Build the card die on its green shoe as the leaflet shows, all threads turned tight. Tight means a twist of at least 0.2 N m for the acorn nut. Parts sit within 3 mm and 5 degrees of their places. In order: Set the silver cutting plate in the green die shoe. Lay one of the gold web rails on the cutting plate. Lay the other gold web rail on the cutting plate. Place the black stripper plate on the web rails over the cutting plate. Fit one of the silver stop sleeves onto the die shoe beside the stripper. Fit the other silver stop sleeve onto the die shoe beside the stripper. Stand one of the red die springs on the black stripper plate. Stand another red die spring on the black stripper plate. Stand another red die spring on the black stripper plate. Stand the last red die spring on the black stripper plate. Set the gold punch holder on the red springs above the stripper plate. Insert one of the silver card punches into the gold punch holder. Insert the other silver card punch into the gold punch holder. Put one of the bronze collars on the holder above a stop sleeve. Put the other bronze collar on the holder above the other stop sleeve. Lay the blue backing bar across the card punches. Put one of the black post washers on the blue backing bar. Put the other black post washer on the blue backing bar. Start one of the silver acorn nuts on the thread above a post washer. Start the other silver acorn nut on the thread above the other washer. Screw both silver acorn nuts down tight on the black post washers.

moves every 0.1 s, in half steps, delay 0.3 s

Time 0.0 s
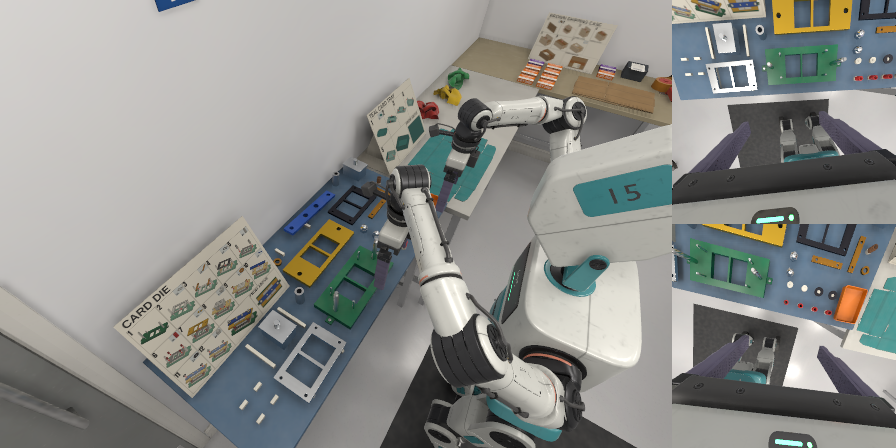C549 R585680435500600500548500588128e655626458 L536676368500600500547500588128e549622296

hold
B504500505
B515500517
B530501533
L493504501 B544502548
R491504500 L492504498 B553503558
B557503563
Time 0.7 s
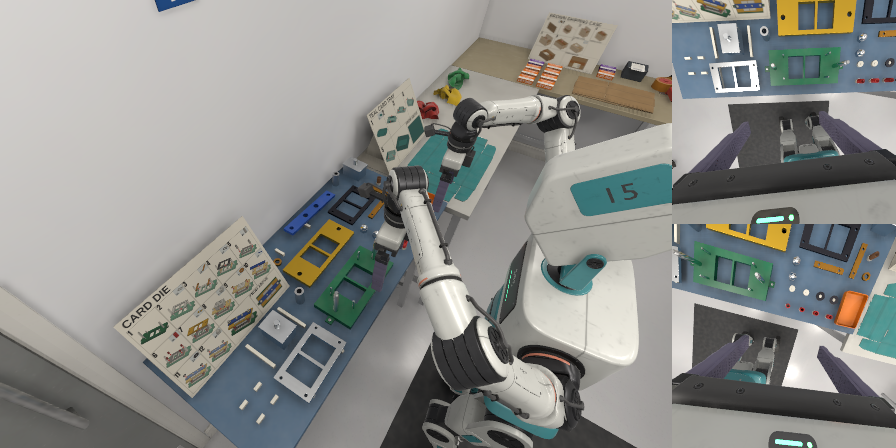C549 R579680435499600500545500590128e651626459 L532675366500600500544500590128e547622295

B557503563
R501498498 B552503558
B543502548
R503498499 B531501535
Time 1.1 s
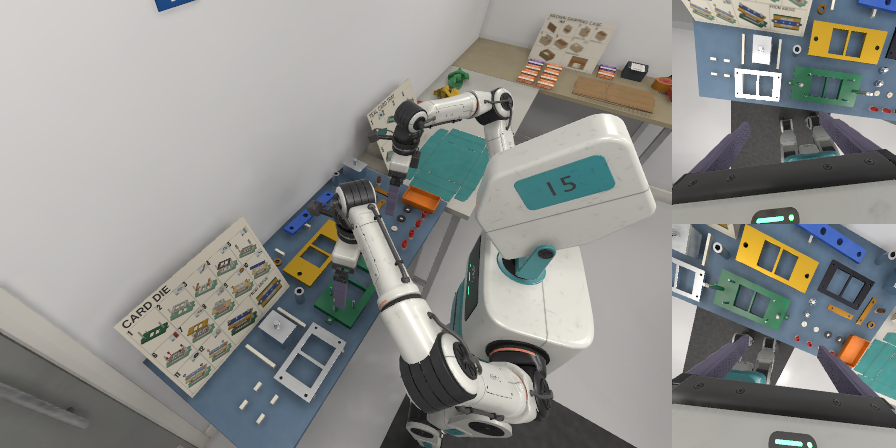C549 R541681431500600500528500596128e611626468 L507676355500600500527500596128e536622288

B517501519
R505498503 L505498503 B504500501
L505498503 B498500483
R505498503 B498500467
